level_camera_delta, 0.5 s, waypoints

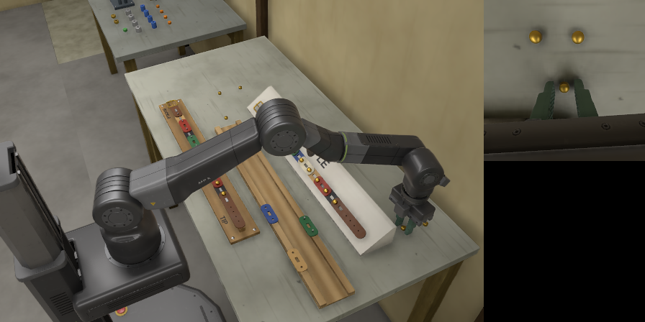R 397 1006 748, 0 100 0, 48 0 -88, 25. Base. Camera 1020, -4 70 71, 100 5 0

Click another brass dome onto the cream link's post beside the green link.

R499494501500500500475 B500500500
